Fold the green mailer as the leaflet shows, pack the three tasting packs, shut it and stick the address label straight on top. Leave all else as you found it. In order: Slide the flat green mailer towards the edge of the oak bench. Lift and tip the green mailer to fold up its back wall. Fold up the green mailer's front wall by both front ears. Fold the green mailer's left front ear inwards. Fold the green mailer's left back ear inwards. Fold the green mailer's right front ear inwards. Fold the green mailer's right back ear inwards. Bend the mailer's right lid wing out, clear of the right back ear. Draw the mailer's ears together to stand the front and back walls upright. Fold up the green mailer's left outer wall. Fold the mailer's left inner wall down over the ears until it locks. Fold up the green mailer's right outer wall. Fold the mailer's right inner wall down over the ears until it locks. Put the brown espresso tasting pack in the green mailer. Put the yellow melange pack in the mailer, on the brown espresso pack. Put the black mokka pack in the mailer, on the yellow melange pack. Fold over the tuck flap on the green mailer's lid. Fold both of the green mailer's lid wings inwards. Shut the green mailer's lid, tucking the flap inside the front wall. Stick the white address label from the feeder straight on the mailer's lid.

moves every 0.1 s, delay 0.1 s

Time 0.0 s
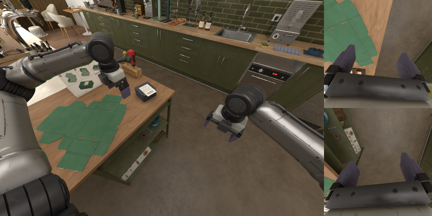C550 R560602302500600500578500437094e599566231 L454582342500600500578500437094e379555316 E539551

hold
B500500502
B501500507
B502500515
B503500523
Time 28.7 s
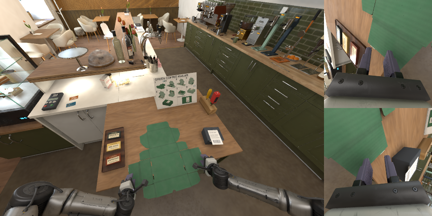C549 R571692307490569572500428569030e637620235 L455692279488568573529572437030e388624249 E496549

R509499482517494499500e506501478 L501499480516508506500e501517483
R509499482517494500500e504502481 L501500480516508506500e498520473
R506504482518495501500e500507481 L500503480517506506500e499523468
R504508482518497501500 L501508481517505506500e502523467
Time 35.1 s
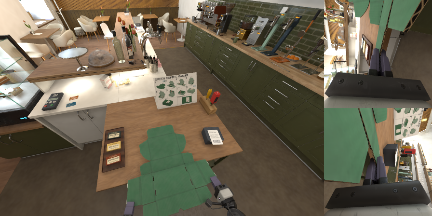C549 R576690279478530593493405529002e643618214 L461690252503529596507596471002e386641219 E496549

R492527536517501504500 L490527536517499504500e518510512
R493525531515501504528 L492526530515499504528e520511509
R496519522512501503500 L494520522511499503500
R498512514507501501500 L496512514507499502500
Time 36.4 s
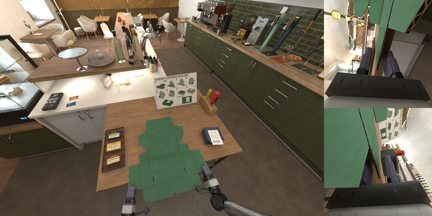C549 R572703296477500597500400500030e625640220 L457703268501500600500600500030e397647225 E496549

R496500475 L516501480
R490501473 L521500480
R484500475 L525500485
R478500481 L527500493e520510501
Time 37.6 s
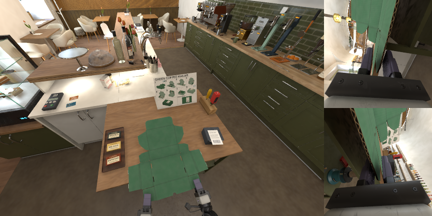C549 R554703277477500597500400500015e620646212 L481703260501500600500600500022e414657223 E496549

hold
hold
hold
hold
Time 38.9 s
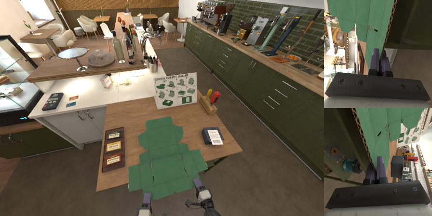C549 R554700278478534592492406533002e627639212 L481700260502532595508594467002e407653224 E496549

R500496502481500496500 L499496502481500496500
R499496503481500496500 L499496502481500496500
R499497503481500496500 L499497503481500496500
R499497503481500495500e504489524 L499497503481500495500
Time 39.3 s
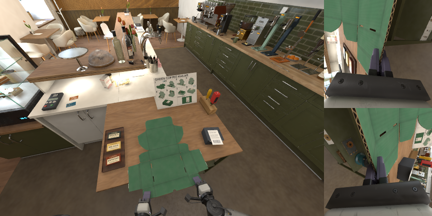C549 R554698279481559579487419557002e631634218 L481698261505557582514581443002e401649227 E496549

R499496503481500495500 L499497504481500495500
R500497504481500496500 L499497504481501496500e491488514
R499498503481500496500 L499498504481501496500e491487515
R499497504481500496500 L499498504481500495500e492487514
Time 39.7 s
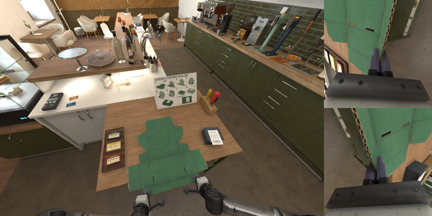C549 R554697280486579559482439577002e632630227 L481697263510577563518561423002e397644231 E496549

R499497504481500496500 L498498504481500495500
R499498504481500496500 L498499505481500495500
R499499504481500496500 L498499505481500495500
R499499505481500496500 L499499505481500496500
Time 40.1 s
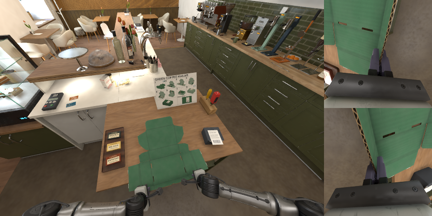C549 R553696282492593535478464591002e630628237 L480696265516591540522536409002e394639237 E496549

R499499505481500496500 L499500505481500496500
R499499505481500496500 L498500505482500495500
R498500505481500496500 L498501505482500495500
R499500505481500496500 L498501504481500496500
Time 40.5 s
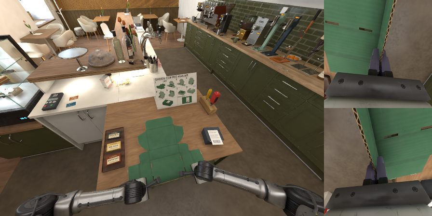C549 R553695284498600508477492597002e626627247 L480695267522597513523508403002e392634242 E496549

R499500505481500496500 L498501505481500496500
R499500505481500496500 L498501505482500496500
R499501504482501496500 L498502504482500496500
R499501504481501496500 L499502504481500496500
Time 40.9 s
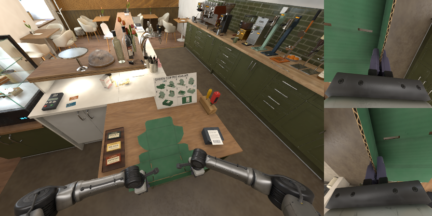C549 R552696286505598480477521595002e619628255 L479695269528595486523480405002e392630247 E496549

R499502505481500496500 L499503504481500496500
R499502505482500496500 L498503504482500496500
R499502504482501496500 L498503504482500496500
R500502503483500496500 L499503503483500497500
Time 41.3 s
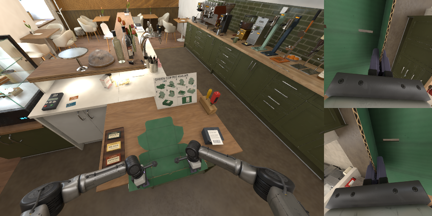C549 R551696288511588454479547586002e609629262 L479696271535585461520453414002e395630250 E496549

R500501503488500497500 L499502502488500498500e508501506
R500501502493500499500 L499501501493500499500
R500500500499500500500 L500501499499500500500
R501499499505501501500 L500500498505500502500
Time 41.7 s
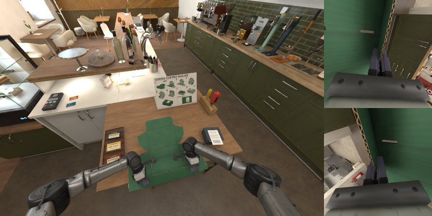C549 R551697289514579441481561577002e602631266 L479697272538577449518439423002e399631252 E496549

R501499497511501503500 L500500496510500503500
R501499496514500504500 L500499495514500504500
R502498496516500504500 L500499495517500505500
R502498496518500504500 L501499495517500505500
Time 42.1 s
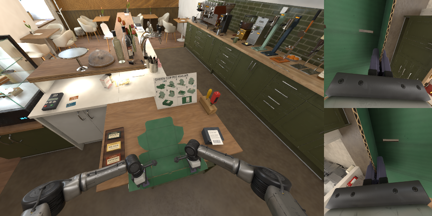C549 R551696288511587453480549585002e607630263 L479696271535585460521452415002e396630251 E496549

R502498495518500505500 L501499495517501505500
R502498495518500505500 L500499494517501505500
R502498496518500504500e520493486 L500500494518500505500
R502499496518500504500 L500500495518500505500
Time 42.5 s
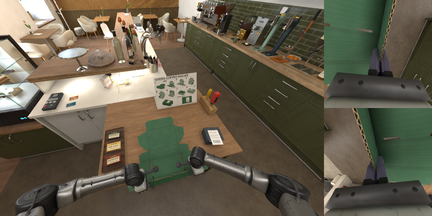C549 R552696286505597478477523595002e617628256 L479695269529594484523477405002e392629249 E496549

R502500495517500504500 L500500495517500505500
R502500495517500504500 L500501495517500505500
R502500495518500504500 L500501495518500505500
R502500495518500504500 L501501494518500505500
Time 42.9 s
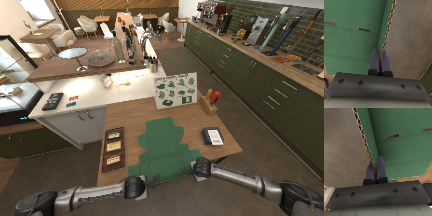C549 R552696284498600507477493597002e624626250 L480695267522597513523508403002e392632245 E496549

R502501495518500504500 L501501494517500505500
R502501496518500504500 L500502495517500505500e504510491
R502501496517500504500 L500502496517500505500e505510491
R502501496515500504524 L500502496515500504524e505510491
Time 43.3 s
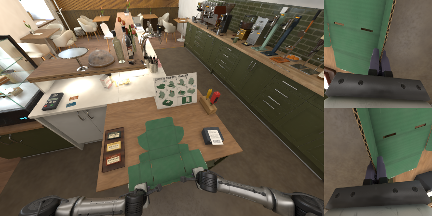C549 R553696282493595530478469593002e629627241 L480696265517592535522531407002e393636240 E496549

R502501497511500503500 L501501496511500503500
R501500498508500502500 L500500497507500502500
R501499500 L500500499504500501500
hold
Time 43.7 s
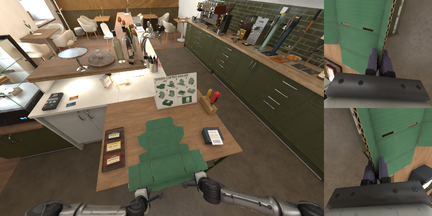C549 R553696281489588547480452585013e631628235 L480696263513585551520548414013e394640237 E496549

hold
hold
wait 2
R501492496 L499492496
R502482491500500500504 L497484490500499500474
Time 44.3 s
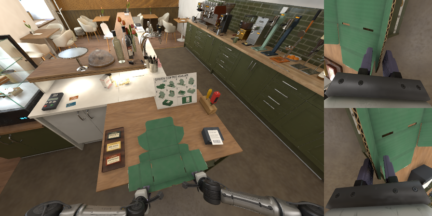C549 R553696281489588547480452585026e631628235 L481696263513585551520548415026e395640236 E496549

R502471489497499502500 L496477484499496499500
R501464491494498504500 L496474482498493498500
R498470503490497506500 L497483487496489497500
R493480515486495508500 L498497493494485495500
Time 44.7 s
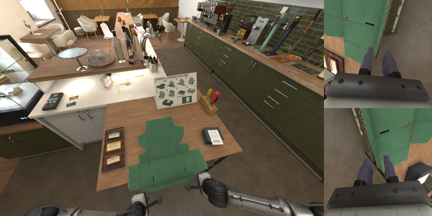C549 R554684277485589543480455587030e636622234 L479687257512585551526547415020e392640234 E496549

R490484522484495509500 L499502496494483495500e504507493
R488485523484496509492 L499503496493482495500e505507494
R479491527485497504500 L499503496493483495500
R468499531486498498500 L499503495494483495500
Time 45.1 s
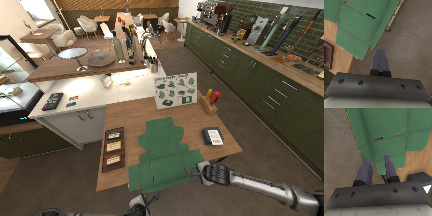C549 R551677284474593524479470593030e636615243 L478686255507589546546538420000e394643230 E496549

R460507532489500493500 L498502496494483495500
R459513531492501489500 L499502496494483494500
R461517529494501487500 L500502495494483494500
R464521527495501488500 L499502495494483495500
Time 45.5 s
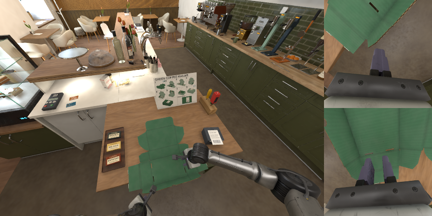C549 R535679299480598504476491597022e617623261 L478687253503593537571524434000e395646226 E496549

R475533519497501492500 L500502495493483495500
R487545509498500496500e469514506 L500502495493483495500
R496544502500500498500 L501503494494483494500
R500535500 L501502495494483494500e502504491
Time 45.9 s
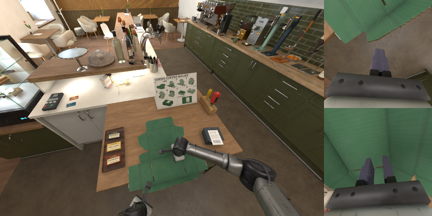C549 R523690307492600498477500597022e597629270 L478688251502596529586513450000e397649221 E496549

R501523498 L500502495494483495500e502504492
R501511499 L500502496494483495500
R501505499 L500502495493483495500
L500503496493483495500
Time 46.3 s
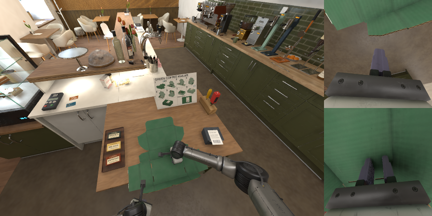C549 R523703307493600498477500597022e593632269 L478689249503598521596502473000e398651216 E496549

L502506497495482496500
L504510498497482498500
L506516500498483502500
L508520502499484504500
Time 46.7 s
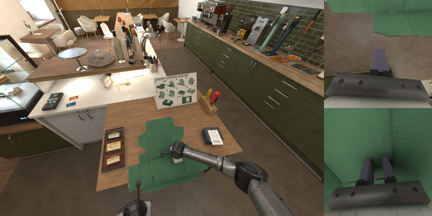C549 R523703307494600499477500597022e594632269 L479692247505599513600494504000e401654210 E496549

L508517502500488504500
L504511501501493503500
L501505501501496502500
hold
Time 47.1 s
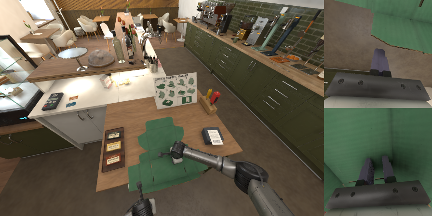C549 R523703307494600499477500597022e593632269 L481699248498599513598499521000e408658208 E496549

L500500499
hold
hold
hold
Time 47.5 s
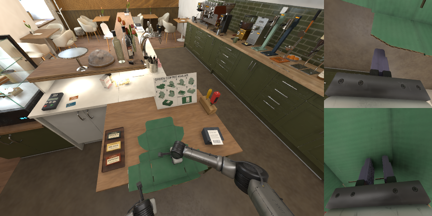C549 R523703307494600499477500597022e593632269 L482699248496599513597500524000e409658208 E496549

L498499505
L495499512
L491498521e494495514
L489497527e493493518
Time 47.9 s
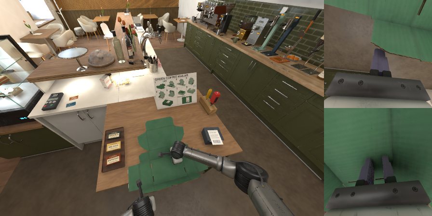C549 R523703307494600499477500597022e593632269 L480699251497599513597500523000e409658209 E496549

L489496532
L492497533
L497497535499500499500
R501505499 L504498534498500499500
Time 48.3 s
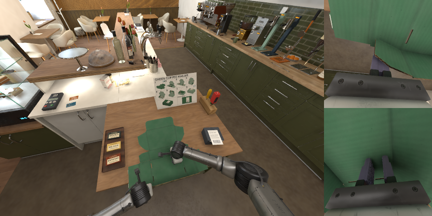C549 R523703307494600499477500597022e593632269 L477698264496599513597500524000e407655217 E496549

L513498530497500500500
L522499524496500499500
L529499518495500498500
L532500511494500499500
